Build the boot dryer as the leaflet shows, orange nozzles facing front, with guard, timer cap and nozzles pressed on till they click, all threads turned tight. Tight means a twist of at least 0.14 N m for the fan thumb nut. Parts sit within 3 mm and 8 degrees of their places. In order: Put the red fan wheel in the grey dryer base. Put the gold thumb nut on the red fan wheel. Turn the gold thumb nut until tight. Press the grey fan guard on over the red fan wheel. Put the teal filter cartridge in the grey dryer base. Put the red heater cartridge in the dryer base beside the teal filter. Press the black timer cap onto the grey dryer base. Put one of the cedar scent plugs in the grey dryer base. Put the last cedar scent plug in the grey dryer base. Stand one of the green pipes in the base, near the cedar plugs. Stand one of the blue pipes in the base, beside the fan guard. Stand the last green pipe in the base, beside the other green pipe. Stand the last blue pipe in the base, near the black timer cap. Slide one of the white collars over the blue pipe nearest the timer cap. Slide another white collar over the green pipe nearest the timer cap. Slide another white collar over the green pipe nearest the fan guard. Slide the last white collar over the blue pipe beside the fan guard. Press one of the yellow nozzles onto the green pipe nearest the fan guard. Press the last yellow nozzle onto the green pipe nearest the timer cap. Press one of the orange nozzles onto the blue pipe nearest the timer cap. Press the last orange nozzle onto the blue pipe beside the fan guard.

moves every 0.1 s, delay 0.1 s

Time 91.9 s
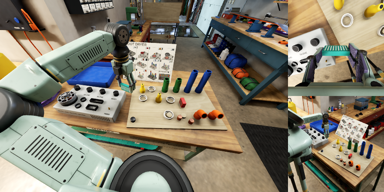C546 R469586352500600500590500456071e423545274

R443504496500487501500
R443505496500487501500
R444505495500489501500
R445505495500491500500
R453511496500494500500
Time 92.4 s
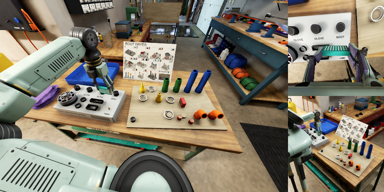C546 R437589349501600500598499478071e418549263

R465521497500497501500
R479524499
R491522500500500501500
R499514500
R501507500
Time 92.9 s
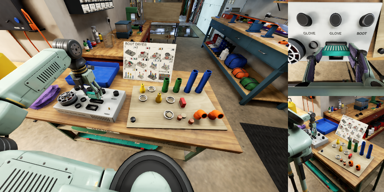C546 R426598348500600500598500481071e416554260

hold
hold
R500501501494500503500
R500503501489500507500
R501504502490500506500
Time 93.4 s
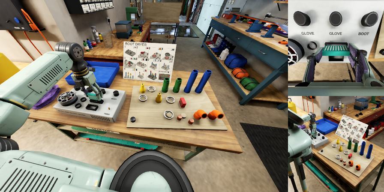C546 R427600348497600495598502481071e417552265

R501504501495500503500
R502503501499500501500
R504502502
R502503501504500498500
R499504499506500496500
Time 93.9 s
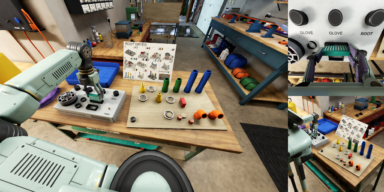C546 R427601349492599489598505481071e418552267

R498505497508500494500
R498506497508500495500
R498510498505500497500
R499514499
R500516500
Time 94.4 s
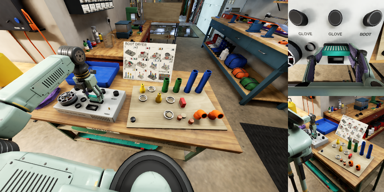C546 R427604348500600500598500481071e415557260

R500515500
R500511500
hold
R500507499
R500504499
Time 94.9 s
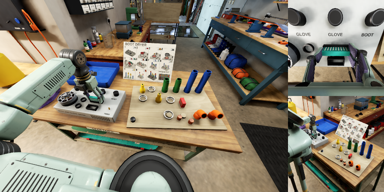C546 R427605348499600501598501481071e415557259

R500503499
hold
hold
R500502500499500499510
R500501500
R500499500500500500500
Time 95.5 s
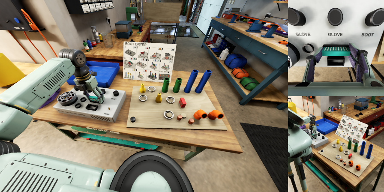C546 R427606348500600500598500481081e415557259

R500497499
R500492499
R501484500
R506471501
R513463501
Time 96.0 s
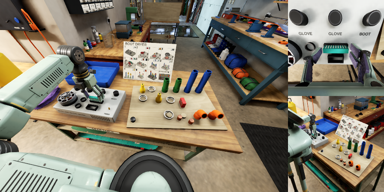C546 R428599348500600500598500481081e416554260

R527468501500499500500
R541478501
R551492502499498500500
R555500502500497500500
R556504502500497499500
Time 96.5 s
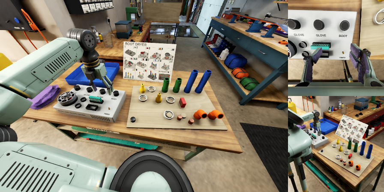C546 R452589349499600500599501485081e420546265

R556504502500497499500
R555505503
R556505503500497499500
R555505502500497499500e510504532
R556504502500497499500e512506535
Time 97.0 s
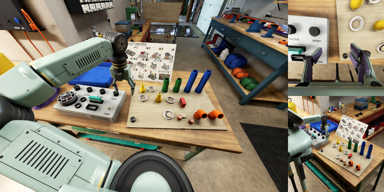C546 R478591350500600500599500490081e425543278

R556505502500497499500e517499535
R555504502500497500500e519501537
R557504502500497500500e521507541
R556505503500497499500e524503538
R557505503500497499500e530495536
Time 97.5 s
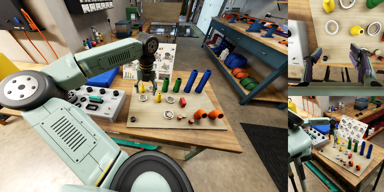C546 R511594351500600500600500496081e436544298

R555504502500497500500e531501537
R556504502501497499500e533510539
R556505502501497499500e537507536
R555505502500497500500
R556504502500497500500
